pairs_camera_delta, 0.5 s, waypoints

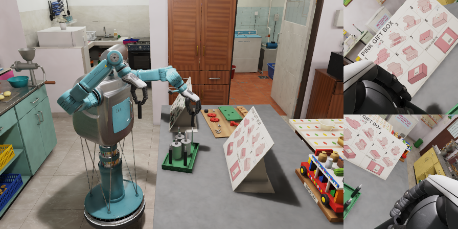R -149 -58 1269, 1 91 41, 91 17 -39, 10, tips 15 32 124, 23 57 125, 6 56 125. L 118 -9 1536, 4 91 40, -97 -6 23, 9, tips 15 -36 125, 24 -59 126, 7 -59 126. Base. Camera 854, -1 -91 -41

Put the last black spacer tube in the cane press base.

R: position x=+0 y=+0 z=+0 grip=-10 thumb thumb_x=+0 thumb_y=+6 thumb_z=-2 index index_x=-1 index_y=-3 index_z=-1 middle middle_x=+0 middle_y=-3 middle_z=-1 | L: position x=-1 y=+8 z=+4 rotation rx=-0.1 ry=-0.2 rz=-0.6 grip=-9 thumb thumb_x=+1 thumb_y=-11 thumb_z=-3 index index_x=-1 index_y=+5 index_z=-2 middle middle_x=+0 middle_y=+6 middle_z=-2 | base forward=+0 left=+0 turn_left=+0.0
